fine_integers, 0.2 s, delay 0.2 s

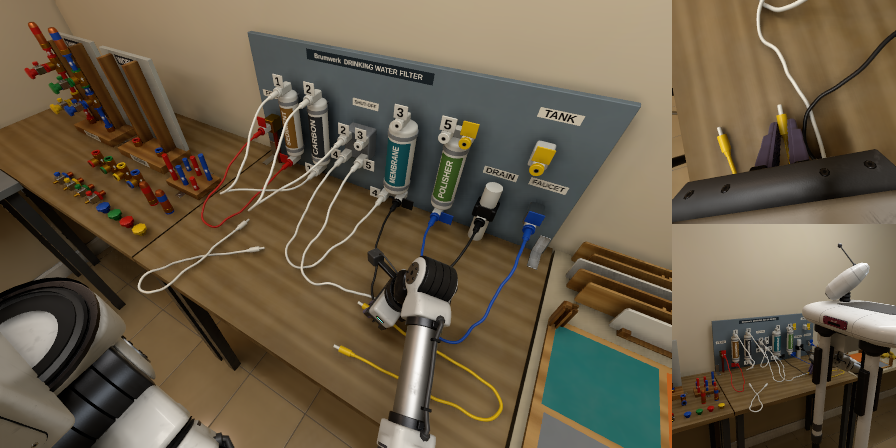R 627 -147 35, 3 46 -89, 100 -8 0, 12. Base. Camera 294 -296 684, 57 39 -72, 54 -84 -4
62690,-14700,3535,-20375,-18862,-4919,1174,0,0,0

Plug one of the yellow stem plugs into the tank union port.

65861,-16369,13172,-24680,-14079,-6060,25,-1,-1,-2
